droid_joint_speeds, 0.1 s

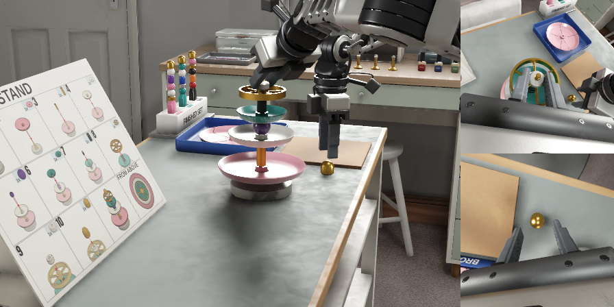R joints 96 52 -104 105 -89 80 -149, 438 -234 55, 0 0 -100, -36 93 0, 50. L joints 110 14 -106 87 -96 35 35, 555 -102 219, 50 -58 -64, -75 -66 0, 25. Torso joints 344. Base. Camera 352 1195 484, 19 -94 -30, -98 -20 0

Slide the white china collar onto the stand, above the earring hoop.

[0.02, -0.07, -0.33, -0.04, -0.06, -0.31, 0.02, 0.55, 0.02, 0.04, 0.01, 0.03, 0.03, 0.02, -0.03, 0.60, -0.003, 0.000, 0.000, 0.00]
